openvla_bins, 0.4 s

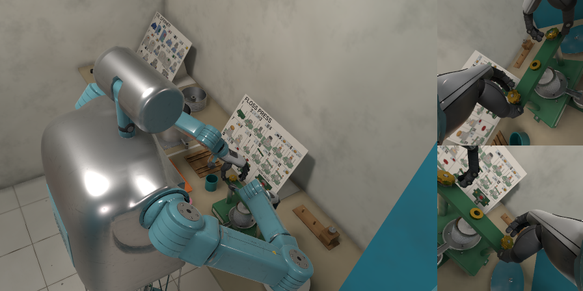R 156 236 1338, -9 73 68, 76 -39 52, 45, tips 16 18 124, 24 78 125, 7 78 125. L 54 120 1447, -9 73 68, -98 5 -19, 48, tips 15 -15 125, 24 -78 125, 6 -78 125. Base. Camera 1264, 10 -73 -68

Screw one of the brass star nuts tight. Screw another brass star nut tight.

128 128 128 136 60 65 116 128 125 128 128 128 128 128 128 128 128 128 128 128 122 122 115 128 128 128 128 129 128 128 129 128 128 128 128
